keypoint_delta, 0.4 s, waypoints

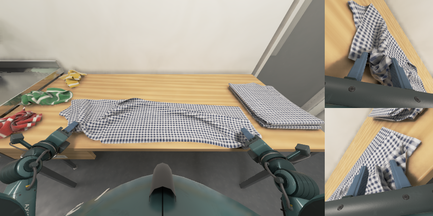R 368 412 275, 12 32 94, 76 58 -29, 44. L -414 412 311, -9 32 94, 77 -58 27, 45. Base. Head 0 43. Camera 1281, 0 68 73, 100 0 0

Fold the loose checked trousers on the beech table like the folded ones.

R501496499500502499500502499 L499497498500500501500500500 B500500500
